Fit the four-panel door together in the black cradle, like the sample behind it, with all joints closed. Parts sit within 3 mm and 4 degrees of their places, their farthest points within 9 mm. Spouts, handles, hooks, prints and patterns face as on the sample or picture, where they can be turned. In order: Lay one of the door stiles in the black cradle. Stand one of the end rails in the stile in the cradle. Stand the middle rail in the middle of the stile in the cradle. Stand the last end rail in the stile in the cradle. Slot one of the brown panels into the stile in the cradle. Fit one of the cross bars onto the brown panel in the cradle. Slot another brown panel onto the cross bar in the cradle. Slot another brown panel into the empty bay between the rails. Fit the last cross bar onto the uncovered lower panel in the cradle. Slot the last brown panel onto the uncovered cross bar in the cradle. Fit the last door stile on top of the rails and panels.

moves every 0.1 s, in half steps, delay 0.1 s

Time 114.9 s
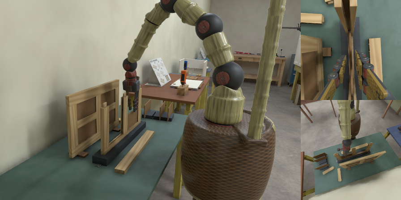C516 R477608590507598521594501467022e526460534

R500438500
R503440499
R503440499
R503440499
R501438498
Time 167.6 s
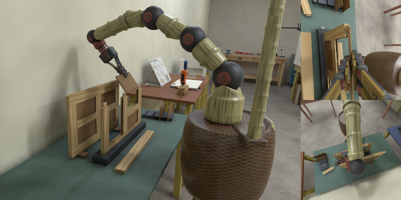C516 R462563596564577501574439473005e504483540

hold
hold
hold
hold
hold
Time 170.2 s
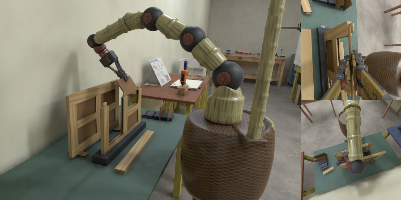C516 R463567595564577501574439473005e504483540

hold
R511490496505500513500
R519486491510500526500
R527482488514500532500
R528484486512500532500
R523488488512500532500
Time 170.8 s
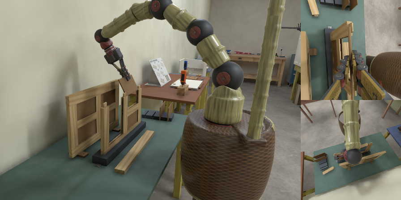C516 R468565593547588507585457469005e517466534

R522490490511500529500
R525492489511500529500
R525494489511500529500
R525496487511500529500
R525498487510500526500
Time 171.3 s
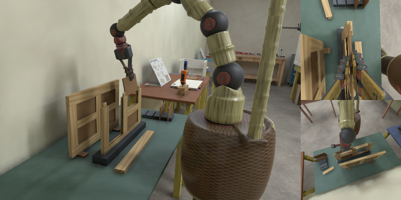C516 R473564591521596516593485466005e534450525

R524498491509500524500
R518496493508500521500
R511496494
hold
R501496498500500500500
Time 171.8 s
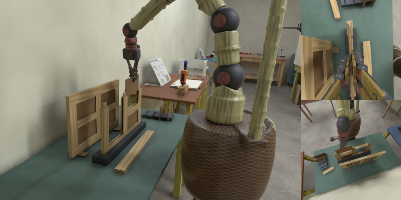C516 R477564590507597522594500466005e544445520

R501498498
hold
hold
hold
R503478497
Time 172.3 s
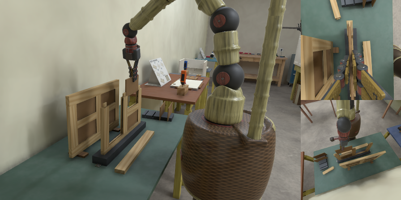C516 R477564590507597522594501466005e544445519

R503462499
R501450498
R501454498
R496466500497500492500
R490484502494500484500
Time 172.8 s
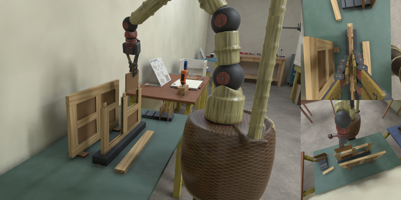C516 R477555590509597521594499466005e546443518

R482500507490500474500
R476504509488500468500
R474506508489500467500
R477504507489500467500
R480504506489500467500
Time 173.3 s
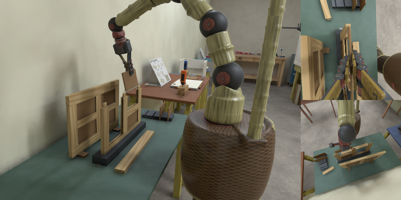C516 R470556593535593511590470468005e527455528

R479504508489500467500
R479504508489500467500
R479506508488500468500
R482504505490500474500
R488502503494500480500
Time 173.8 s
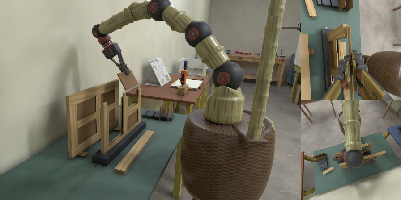C516 R464558595559581502578444472005e509476538

R498498499497500488500
R503496497
hold
hold
R502510496
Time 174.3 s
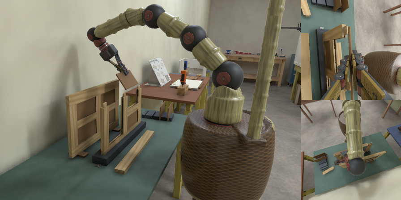C516 R463558595563577501575439473005e506480539

R500522496
R501526498
R502518501502498501500
R507508505
R508498506
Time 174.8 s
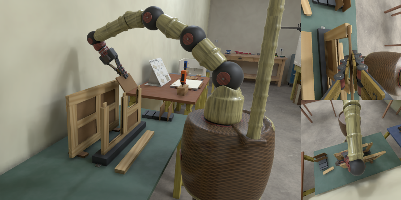C516 R463564596564577501575439473005e505482540

hold
hold
hold
hold
R503498497
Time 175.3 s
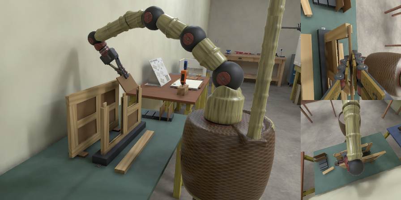C516 R463564597563577501575439473005e505482540

R505502493
R504506491
R503508493
R502506495
R503508497
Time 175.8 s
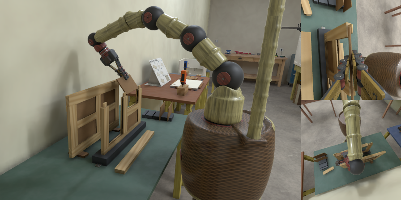C516 R463566596563577501575439473005e505482540

R503508497
R503508499
R503494497
R503494499
hold
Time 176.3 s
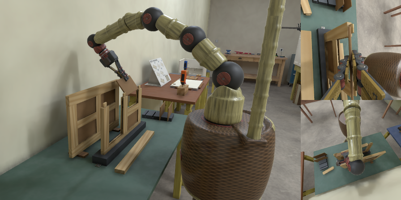C516 R463567596563577501575439473005e505482540

hold
R503496497
hold
R506494496502500505500
R513490495506500516500
R521484492509500528500
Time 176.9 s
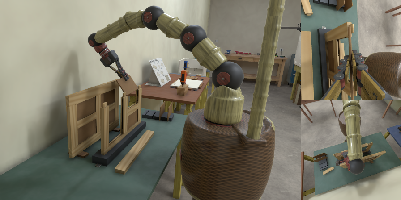C516 R464566596560580503577443472005e507478539

R527484488510500533500
R527486488510500533500
R525490489510500531500
R522492490510500531500
R525494489510500531500
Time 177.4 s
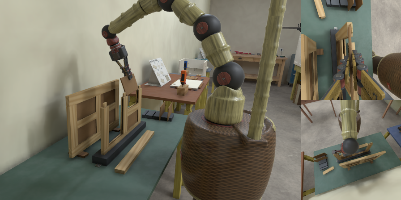C516 R470563593535593512590470468005e525458530

R527496488510500531500
R527500488509500530500
R526502490507500529500
R523506493505500524500
R518508493503500519500
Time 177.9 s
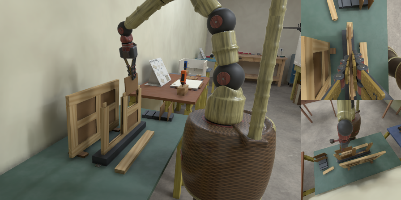C516 R476562591511597521594497466005e542446521

hold
R505508498497500503500
hold
hold
hold
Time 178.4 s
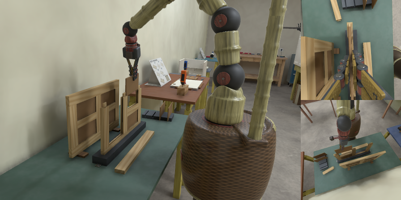C516 R477562591507597523594501466005e544445519

R504490500
R504472500497500501500
R502454501
R502448496503500499500
R499460497501500494500
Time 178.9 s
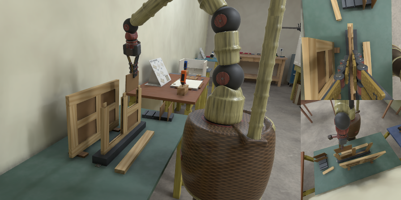C516 R477556591506597522594501466005e547443517

R492476499498500486500
R482496505493500477500
R474508508490500469500
R472512509487500466500
R474510508487500464500
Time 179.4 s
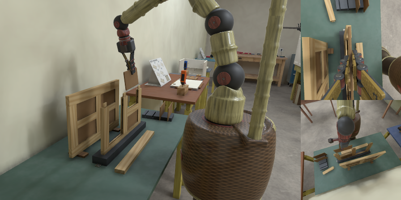C516 R472555592527595515592479467005e533451525

R477508507487500464500
R478508506487500464500
R477508507487500466500
R477508507489500467500
R482508505491500472500
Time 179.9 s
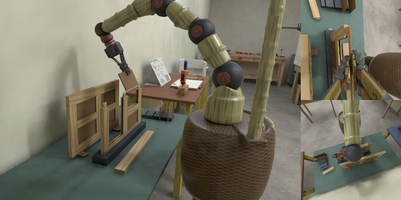C516 R465558595555583505580448471005e512471536

R488506501492500479500
R496500498496500489500
hold
hold
R503496497500500500500
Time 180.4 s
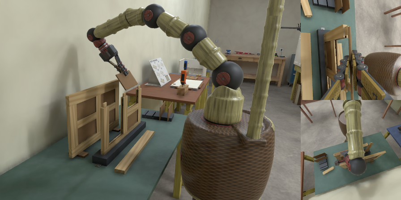C516 R463559595563578502575440473005e506479539

hold
hold
hold
hold
R504512495500500500500
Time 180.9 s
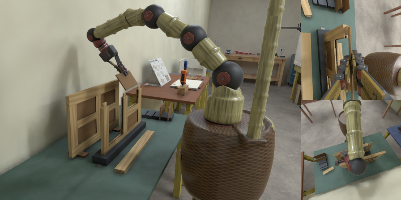C516 R463559596563577502575439473005e506480539

R504526495498500499500
R505526502
R505510509
R506498507
hold
